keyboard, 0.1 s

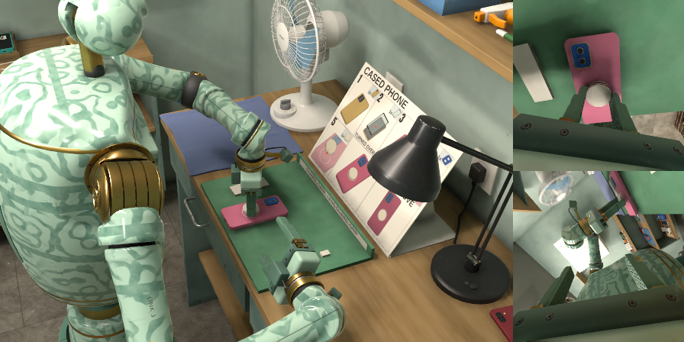R 36 877 934, -37 0 93, -36 92 -14, 84. L -11 999 1189, 0 100 0, 3 0 -100, 37. Base. Camera 1045, 0 60 80, 100 0 0

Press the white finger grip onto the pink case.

L> f2 x37
